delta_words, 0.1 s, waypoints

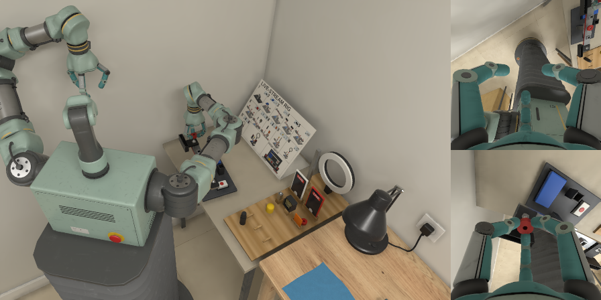R -75 1154 1163, -1 100 1, 33 1 -94, 22, tips 0 -20 146, 17 8 145, -17 9 145. L -409 769 965, 0 100 -1, 83 1 56, 59, tips 0 38 139, 32 -19 139, -32 -19 139. Base. Camera 1340, 4 73 68, 100 -6 0

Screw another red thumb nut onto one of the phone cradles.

R right 1 down 13 near 1 tipaway 1 close 15t500519490i481486488m519485487 L left 1 open 1t500500500i500500500m500500500 B500501500
